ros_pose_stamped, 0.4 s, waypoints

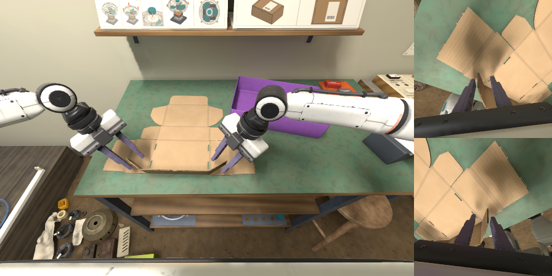R 410 -44 47, -4 36 -93, -76 -61 -21, 40. L 423 241 46, -7 -35 -93, 71 -67 20, 40. Base. Head 0 52. Camera 145 0 514, 62 0 -78, 0 -100 0
right_pose: {position: {x: 0.4098, y: -0.0439, z: 0.0470}, orientation: {x: -0.894, y: 0.410, z: 0.092, w: 0.158}}
right_gripper: {position: 0.0401}
left_pose: {position: {x: 0.4229, y: 0.2414, z: 0.0460}, orientation: {x: 0.909, y: 0.374, z: -0.099, w: 0.153}}
left_gripper: {position: 0.0400}
base: {forward: 0.0000, left: 0.0000, turn_left: 0.000}
head: {pan: -0.001, tilt: 0.902}

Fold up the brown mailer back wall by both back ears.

right_pose: {position: {x: 0.4217, y: -0.0780, z: 0.1035}, orientation: {x: -0.933, y: 0.312, z: 0.066, w: 0.167}}
right_gripper: {position: 0.0400}
left_pose: {position: {x: 0.4361, y: 0.2732, z: 0.1022}, orientation: {x: 0.945, y: 0.274, z: -0.077, w: 0.163}}
